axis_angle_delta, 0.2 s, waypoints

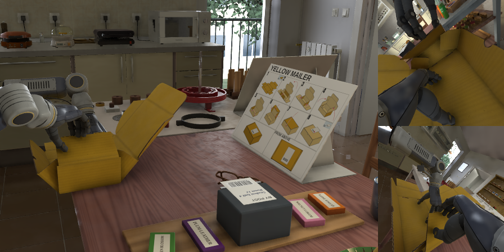R 467 -32 880, 27 33 -90, 56 71 43, 40, tips 14 21 124, 22 78 126, 4 74 125, -13 75 122, -27 76 110. L 529 85 766, 1 -3 -100, -16 99 -3, 95, tips 16 9 123, 21 -101 125, 4 -101 125, -13 -101 122, -28 -100 105. Base. Camera 391 -1042 1219, 36 89 -30, 93 -37 1

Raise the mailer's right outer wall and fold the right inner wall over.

right position: -0.4 -0.5 -0.7; rotation: -0.63 0.61 -0.47 7.6; gripper: 4.8; thumb: 0.5 -0.9 0.1; index: -0.1 -0.2 0.0; middle: 0.0 0.1 0.0; ring: 0.0 0.3 0.0; little: 0.0 0.3 0.0
left position: -0.3 0.2 -1.2; rotation: 0.72 0.55 -0.42 1.9; gripper: 8.0; thumb: -0.4 -0.6 0.1; index: 0.0 0.0 0.0; middle: 0.2 1.2 0.2; ring: 0.0 0.0 0.0; little: 0.0 -0.1 -0.1
base: 0.0 0.0 0.0
